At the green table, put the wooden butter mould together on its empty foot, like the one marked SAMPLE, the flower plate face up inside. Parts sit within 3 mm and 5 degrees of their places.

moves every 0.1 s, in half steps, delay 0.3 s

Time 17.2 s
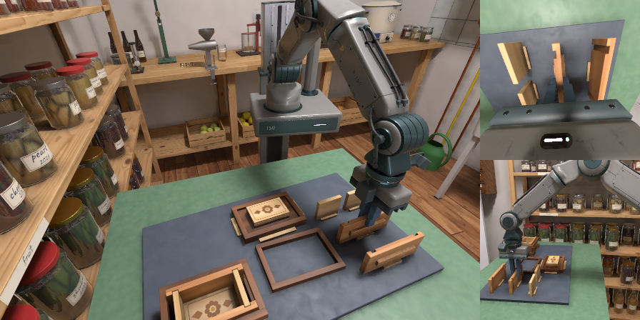C535 R569617347501600500534500406011e545511417

R500496500
R499490502
R495470502
R486452502
R465434504e486462526
R443426505
R420428507
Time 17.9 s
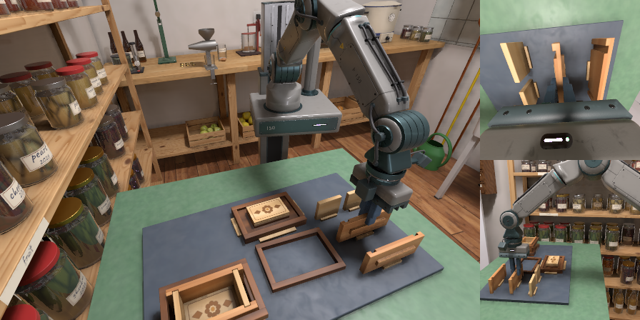C535 R568612347501600500534500406011e544508419

R405442511
R396464511
R396482511
R397494510
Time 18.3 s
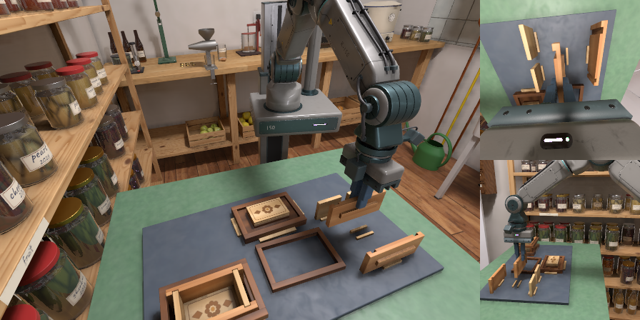C535 R557600349501600500534500406011e537500425

R397498510
R398508510
R405518511
R423534509
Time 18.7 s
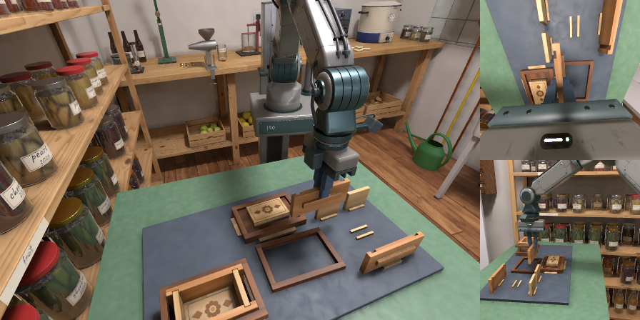C535 R536596351501600500534500406011e527497428

R447542506
R470538504
R486526502
R496512500498500499500
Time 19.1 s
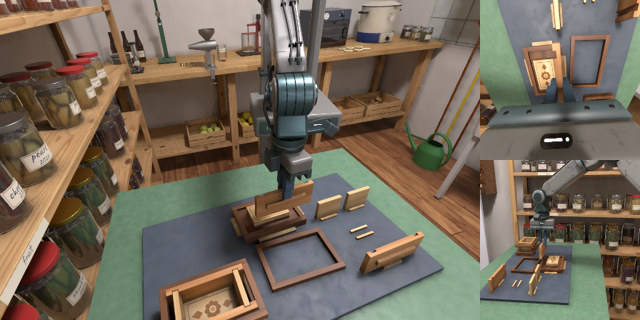C535 R518601352501600500534500406011e519499428

hold
hold
hold
R502500501
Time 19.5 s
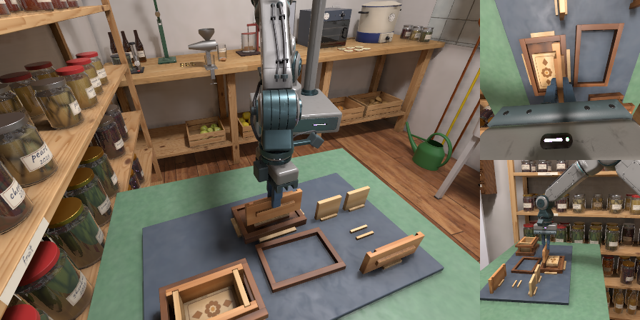C535 R516606353501600500534499406011e518501427

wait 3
R500502500
R500506500
R502510501502500501500
R502514501
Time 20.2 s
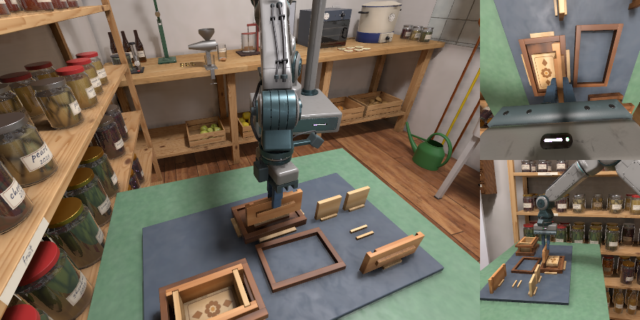C535 R516606353501600499534499406011e518501427

R500514500
R500516500
R500516500
R502516501
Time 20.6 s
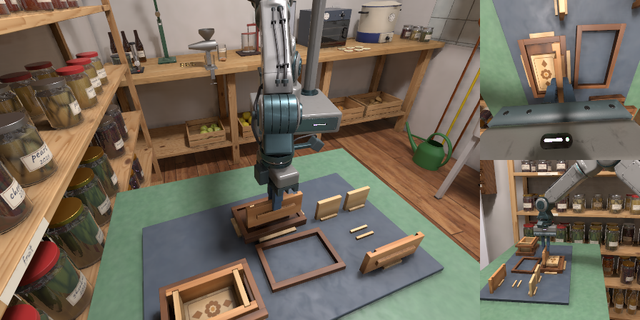C535 R516608353501600500534500406011e518502426

R500514500
R500512500
R500510500
R500508500
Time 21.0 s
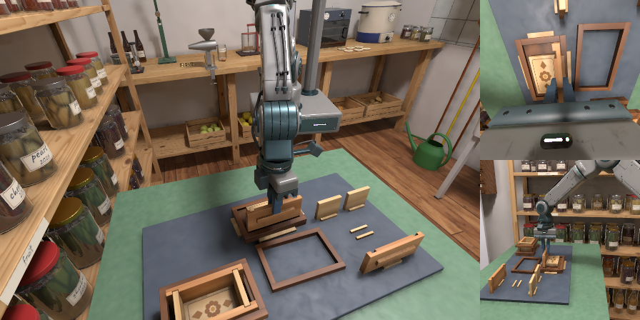C535 R516612353501600500534500406011e518503425

R500508500
R500508500
hold
hold
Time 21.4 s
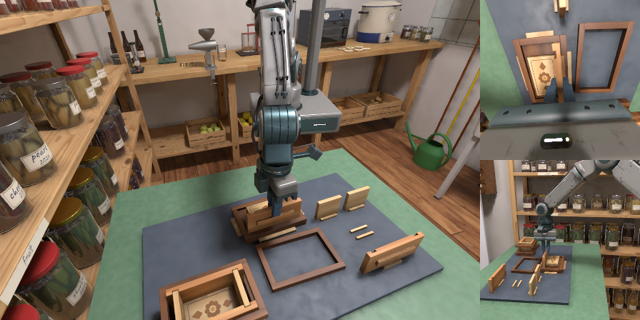C535 R516614353501600500534500406011e518504424

R500504500
R500506500
hold
hold
R500506500500500500525
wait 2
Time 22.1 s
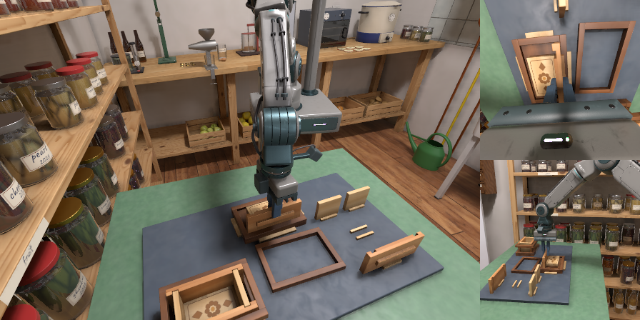C535 R516614353501600500534500406012e518504424

hold
hold
hold
R500492500
R502482501
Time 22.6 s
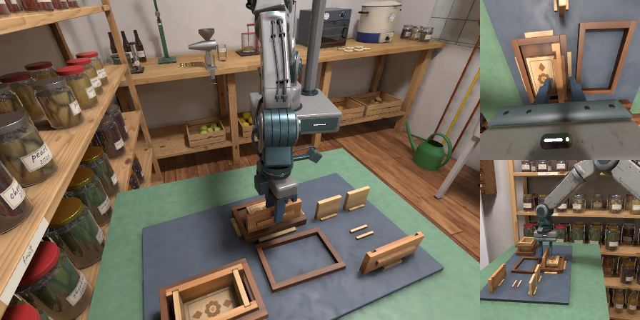C535 R516615353501600500534500406036e518505424

R510462498
R522450490
R549452479
R573468470
R596486463
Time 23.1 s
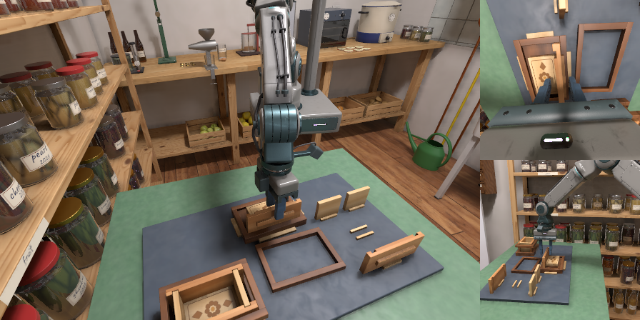C535 R517610352501600500534500406036e519502426

R605496458
R610500456
R609500454
R610500456
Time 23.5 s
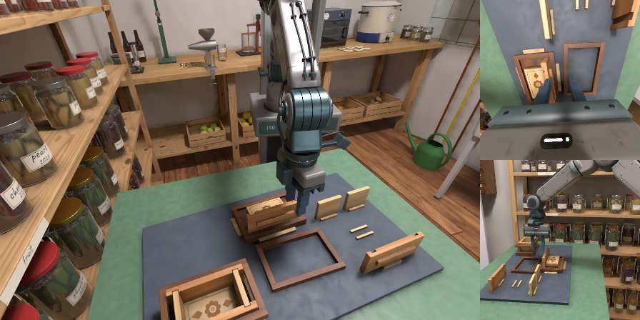C535 R532604346501600500534500406036e528504422

R610502456
R608502457
R601502458
R584508466
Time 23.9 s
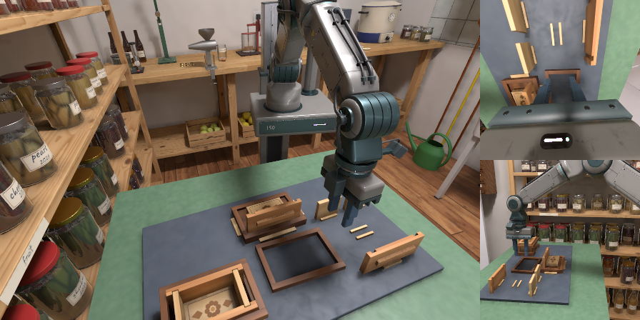C535 R555604337501600501534500406036e539512415

R562514476
R533518486
R514518493
R503512497
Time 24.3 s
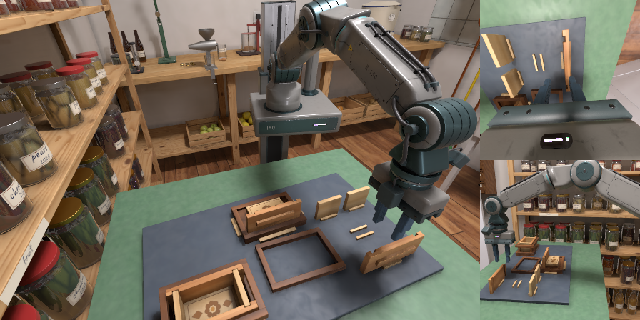C535 R574605330501600501534501406036e550523410

hold
hold
hold
hold
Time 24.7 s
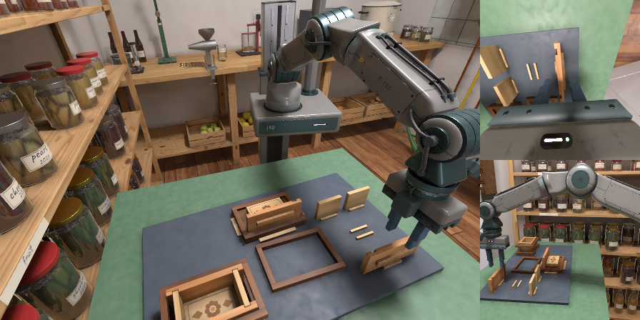C535 R577608328501600501534500406036e551525409

R499504502
R499508502
R498520499
R498530499
R498538499
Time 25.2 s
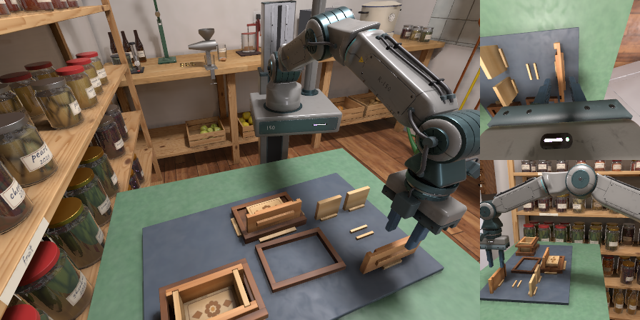C535 R576608329501600501534500406036e551525409

R500534500
R500526500
R500514500
R500506500
